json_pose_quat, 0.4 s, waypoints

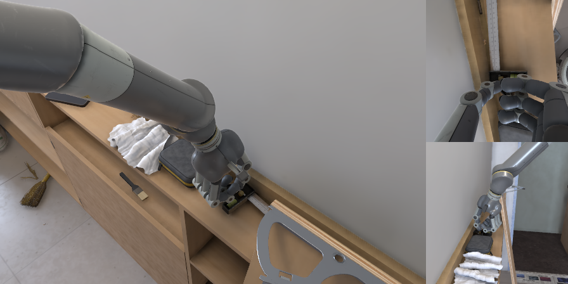R 92 673 46, 15 37 -92, -10 -92 -38, 0, tips 0 0 177, 30 14 132, 0 15 132, -30 14 132. Camera 433 315 683, -54 45 -71, 64 77 0
{"arm": {"position": [0.092, 0.673, 0.046], "rotation": [0.192, -0.977, 0.065, -0.066], "gripper": 0.000, "thumb": [0.000, 0.000, 0.177], "index": [0.030, 0.014, 0.132], "middle": [0.000, 0.015, 0.132], "ring": [-0.030, 0.014, 0.132]}}

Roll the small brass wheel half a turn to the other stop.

{"arm": {"position": [0.095, 0.675, 0.050], "rotation": [0.194, -0.978, 0.074, -0.006], "thumb": [0.000, 0.000, 0.176]}}
